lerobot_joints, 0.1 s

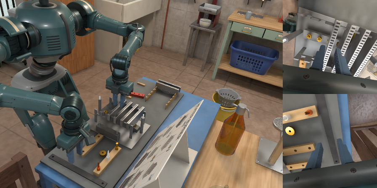R joints 91 59 -103 93 -90 79 -148, 481 -340 95, 0 0 -100, 3 -100 0, 34. L joints 87 9 -92 83 -92 88 -11, 454 -27 124, -1 1 -100, 100 7 -1, 22. Torso joints 389. Base. Camera 901 -760 759, -35 75 -56, 87 48 10
{"right_j1.pos": 91.4, "right_j2.pos": 59.2, "right_j3.pos": -102.8, "right_j4.pos": 93.0, "right_j5.pos": -89.9, "right_j6.pos": 78.5, "right_j7.pos": -148.0, "right_grip.pos": 30, "left_j1.pos": 87.4, "left_j2.pos": 8.5, "left_j3.pos": -92.5, "left_j4.pos": 83.5, "left_j5.pos": -92.0, "left_j6.pos": 87.6, "left_j7.pos": -11.2, "left_grip.pos": 20, "t1.pos": 388.7, "forward.pos": 0.0, "left.pos": 0.0, "turn_left.pos": 0.0}

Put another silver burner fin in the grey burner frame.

{"right_j1.pos": 91.4, "right_j2.pos": 59.2, "right_j3.pos": -102.8, "right_j4.pos": 92.9, "right_j5.pos": -89.9, "right_j6.pos": 78.6, "right_j7.pos": -148.0, "right_grip.pos": 30, "left_j1.pos": 89.1, "left_j2.pos": 12.8, "left_j3.pos": -91.1, "left_j4.pos": 86.0, "left_j5.pos": -90.4, "left_j6.pos": 89.4, "left_j7.pos": -4.0, "left_grip.pos": 20, "t1.pos": 388.6, "forward.pos": 0.0, "left.pos": 0.0, "turn_left.pos": 0.0}
